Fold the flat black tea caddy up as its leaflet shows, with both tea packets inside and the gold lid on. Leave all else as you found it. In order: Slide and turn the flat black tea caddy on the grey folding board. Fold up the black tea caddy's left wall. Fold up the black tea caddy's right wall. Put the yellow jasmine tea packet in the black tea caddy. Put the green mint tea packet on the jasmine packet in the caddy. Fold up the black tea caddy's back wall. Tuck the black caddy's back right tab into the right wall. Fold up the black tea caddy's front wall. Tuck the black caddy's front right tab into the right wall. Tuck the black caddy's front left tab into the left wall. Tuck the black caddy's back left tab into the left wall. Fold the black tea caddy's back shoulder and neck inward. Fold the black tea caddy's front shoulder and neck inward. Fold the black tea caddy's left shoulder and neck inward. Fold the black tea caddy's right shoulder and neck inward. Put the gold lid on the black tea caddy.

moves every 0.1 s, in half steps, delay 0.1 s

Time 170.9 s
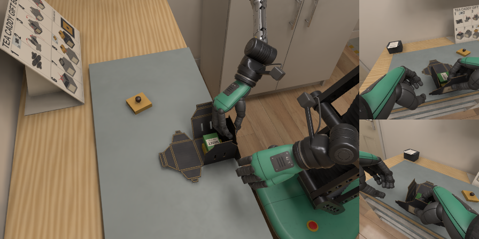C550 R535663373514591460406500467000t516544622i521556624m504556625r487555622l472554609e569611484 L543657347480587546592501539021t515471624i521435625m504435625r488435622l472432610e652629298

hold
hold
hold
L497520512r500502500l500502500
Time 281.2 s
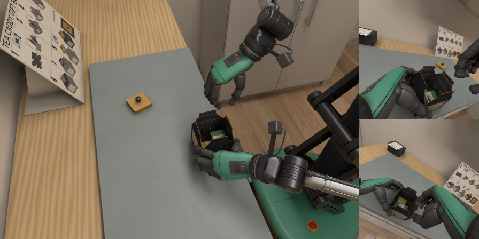C550 R531642379501600495403500477021t515529624i521564625m504564625r488565622l473566609e558595472 L524665365481556581597501523093t515509624i521401625m504402625r488402622l472407608e634625298

R507498479507496501500
R502498490
R499500498502498499500 L501508502
hold
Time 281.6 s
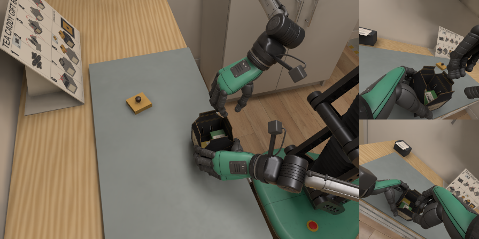C550 R532642375501600500403501474021t515529624i521564625m504564625r488565622l473566609e557595467 L524665365481556581597501523093t515509624i521401625m504402625r488402622l472407608e634626298

R500500500500500500500
hold
hold
hold
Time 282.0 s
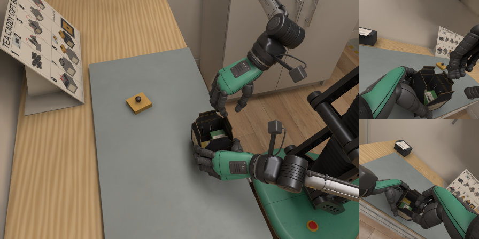C550 R532642375501600500403501474021t515529624i521564625m504564625r488565622l473566609e557595467 L524665365481556581597500523093t515509624i521401625m504402625r488402622l472407608e634626298

Rt500496501i500506502m500497498r500499499
Rt499483502i498520503m501485486r501489493l501495499
Rt500469501i496530501m501479468r502475473l505479488
Rt500465498i495533497m501486460r502477458l507471468
Rt501474496i496522495m501494465r501489459l505480458
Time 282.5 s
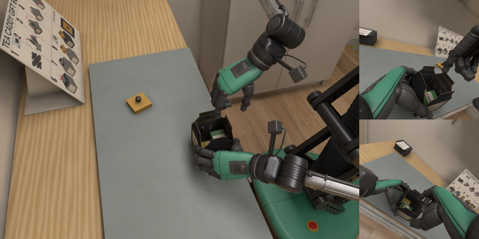C550 R532642375501600500403501474053t515501626i518594627m505544594r489541595l478545595e557595467 L524665365481556581597501523093t515509624i521401625m504402625r488402622l472407608e634626298

Rm501500482r500500475l501494468
Ri499504499m501500492r500501487
Rl500500495
Rl501499497 L503508501
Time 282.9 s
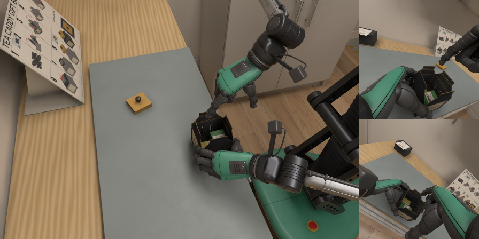C550 R532642375501600500403501474073t515488623i515606623m506544575r490540568l479539563e557595467 L524665365481556581597501523093t515509624i521401625m504402625r488402622l472407608e634626298

Rr500500498l500500498
Rl500500498
hold
Rl500501499
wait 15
R498504501t500509502i500497501
R498510501t500515502i500492502
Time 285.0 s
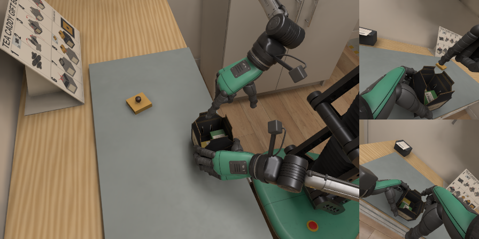C550 R532642375501600500403501474071t515489623i515605624m506544574r490540566l478539560e557595467 L524665365481556581597501523093t515509624i521401625m504402625r488402622l472407608e634626298

R500514500t500517501i500487501
R500514500t500513500i500485501
R500514500t500511500i500488500
R500514500t500513500i500488500
